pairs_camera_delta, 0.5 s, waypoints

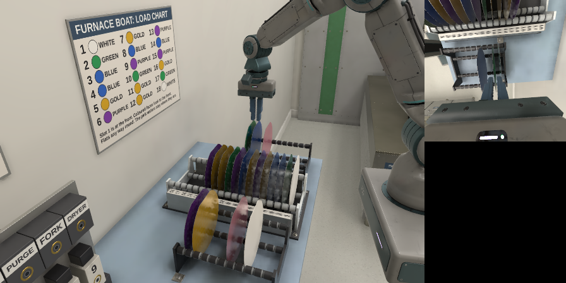R 144 -83 1026, 4 90 43, -92 -13 36, 8. Base. Camera 572, -5 -90 -44

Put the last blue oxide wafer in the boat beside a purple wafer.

position x=+5 y=+33 z=+17 rotation rx=+0.1 ry=+0.0 rz=-0.1 grip=+1 | base forward=+0 left=+0 turn_left=+0.0
